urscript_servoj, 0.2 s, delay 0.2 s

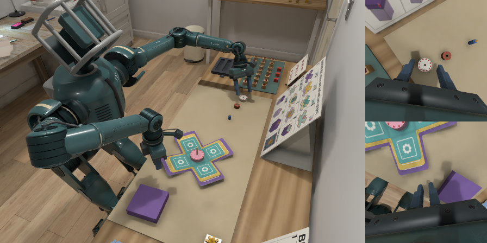R joints 129 34 -122 120 -65 68 27, 372 -123 86, 1 2 -100, 70 -71 -1, 14. L joints 104 68 -108 69 -65 70 -48, 542 466 57, 29 -29 -91, -71 -71 0, 57. Torso joints 261. Base. Camera 724 -663 837, -31 69 -66, 92 39 -3
servoj([2.2445, 0.5994, -2.1303, 2.0886, -1.1422, 1.1896, 0.4701]) # right
rq_move(222) # right
servoj([1.8071, 1.1862, -1.8861, 1.2092, -1.1379, 1.2164, -0.8438]) # left
rq_move(123) # left
set_torso([0.261])
set_base([0.000, 0.000, 0.0000])

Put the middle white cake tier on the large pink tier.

servoj([2.2566, 0.6837, -2.1562, 2.1549, -1.2014, 1.1604, 0.4694]) # right
rq_move(255) # right
servoj([1.7391, 1.1824, -1.8884, 1.2044, -1.1273, 1.1509, -0.8689]) # left
